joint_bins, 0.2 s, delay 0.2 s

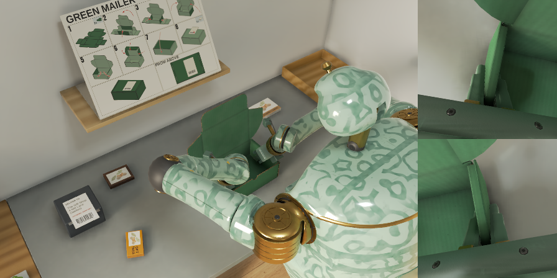R joints 77 36 -101 113 55 -88 118, 504 -136 789, 53 -1 -85, -2 -100 -1, 9. L joints 98 18 -125 107 61 -76 133, 510 74 791, 54 0 -84, -2 -100 -1, 9. Torso joints 279. Base. Camera -270 685 1982, 56 -43 -70, -62 -78 -2

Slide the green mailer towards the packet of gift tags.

128 127 128 127 128 128 128 83 128 129 128 129 127 128 128 93 128 128 128 128
